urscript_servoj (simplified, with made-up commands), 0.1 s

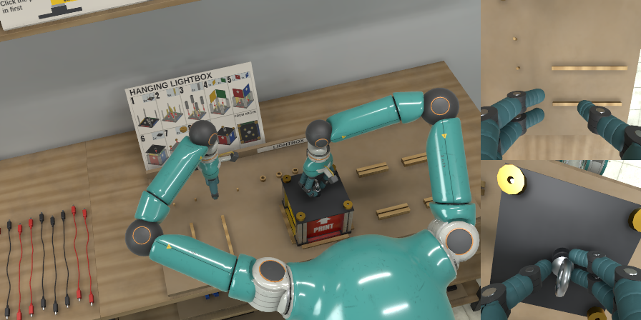R joints 159 45 -104 107 -52 71 152, 398 12 173, 0 0 -100, -33 94 0, 18, tips 0 -18 146, 12 17 147, -12 17 146. L joints 110 89 -53 108 -71 108 -132, 457 304 205, 0 0 -100, -100 5 0, 34, tips 0 26 146, 12 -25 147, -12 -25 146. Torso joints 362. Base. Camera -558 350 1549, 63 -8 -77, -22 -97 -8
right: servoj([2.7687, 0.7863, -1.8132, 1.8735, -0.9006, 1.2468, 2.6597])
right: rq_move(219)
right: set_thumb([0.000, -0.018, 0.146])
right: set_index([0.012, 0.017, 0.147])
right: set_middle([-0.012, 0.017, 0.146])
left: servoj([1.9252, 1.5539, -0.9168, 1.8911, -1.2340, 1.8871, -2.3049])
left: rq_move(185)
left: set_thumb([0.000, 0.026, 0.146])
left: set_index([0.012, -0.025, 0.147])
left: set_middle([-0.012, -0.025, 0.146])
set_torso([0.362])
set_base([0.000, 0.000, 0.0000])

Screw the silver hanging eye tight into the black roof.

right: servoj([2.6770, 0.8006, -1.6941, 1.8699, -0.9741, 1.3291, 2.3228])
right: rq_move(207)
right: set_thumb([0.000, -0.021, 0.146])
right: set_index([0.012, 0.021, 0.147])
right: set_middle([-0.012, 0.021, 0.146])
left: rq_move(186)
left: set_index([0.012, -0.025, 0.146])
set_base([0.000, 0.000, -0.0002])
